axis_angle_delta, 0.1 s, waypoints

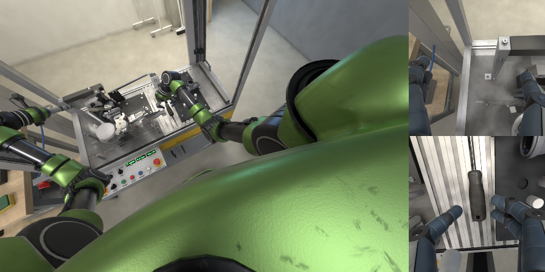R 644 -55 72, 11 0 -99, -2 -100 0, 42, tips 0 -30 145, 12 29 147, -12 29 147. L 720 448 281, 70 11 -70, -2 -98 -18, 126, tips 0 75 145, 12 -74 147, -12 -74 147. Camera 85 -25 833, 32 -17 -93, -48 -88 0

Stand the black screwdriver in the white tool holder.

right position: 0.0 0.1 -0.8; rotation: -0.02 -0.99 -0.10 0.8; gripper: 4.1; thumb: 0.0 0.0 0.0; index: 0.0 0.0 0.0; middle: 0.0 0.0 0.0
left position: 0.0 -0.1 -0.1; rotation: 0.54 -0.31 -0.78 0.1
